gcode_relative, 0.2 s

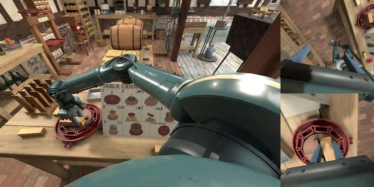R 555 -69 100, -1 0 -100, -66 75 0, 34. L 333 363 536, 0 0 -100, 0 -100 0, 110. Base. Head -46 43. Camera 87 -59 598, 51 -53 -68, -72 -70 0

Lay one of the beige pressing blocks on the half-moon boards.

T1 G91 G1 X0.6 Y-0.7 Z-10.1 A-0.1 B-0.4 C-0.2 S0.3
